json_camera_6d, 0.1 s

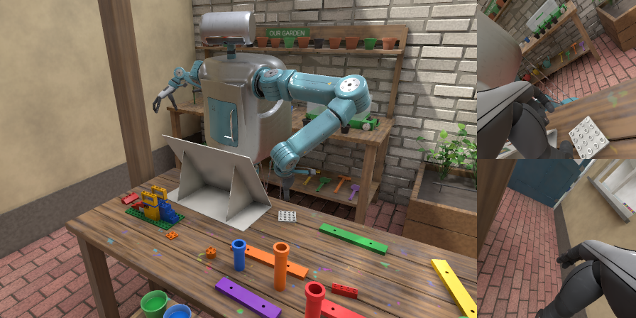R -420 -286 1789, 1 92 40, -90 18 -39, 96, tips 15 -12 123, 21 106 124, 4 106 125. L 174 129 1101, 2 92 40, -15 40 -90, 35, tips 15 -12 111, 15 -81 112, 6 -43 74. Base. Camera 654, -2 -92 -40
{"right": {"position": [-0.420, -0.286, 1.789], "rotation": [0.434, 0.352, -0.829, -0.901, 0.182, -0.395], "gripper": 0.096, "thumb": [0.015, -0.012, 0.123], "index": [0.021, 0.106, 0.124], "middle": [0.004, 0.106, 0.125]}, "left": {"position": [0.174, 0.129, 1.101], "rotation": [0.988, 0.043, -0.146, -0.151, 0.400, -0.904], "gripper": 0.035, "thumb": [0.015, -0.012, 0.111], "index": [0.015, -0.081, 0.112], "middle": [0.006, -0.043, 0.074]}, "base": [0.000, 0.000, 0.000]}

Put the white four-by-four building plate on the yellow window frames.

{"right": {"position": [-0.419, -0.286, 1.789], "rotation": [0.435, 0.352, -0.829, -0.901, 0.182, -0.395], "gripper": 0.096, "thumb": [0.015, -0.012, 0.123], "index": [0.021, 0.106, 0.124], "middle": [0.004, 0.106, 0.125]}, "left": {"position": [0.178, 0.157, 1.113], "rotation": [0.990, 0.033, -0.139, -0.140, 0.392, -0.909], "gripper": 0.035, "thumb": [0.015, -0.012, 0.111], "index": [0.015, -0.081, 0.112], "middle": [0.006, -0.043, 0.075]}, "base": [0.000, 0.000, 0.000]}
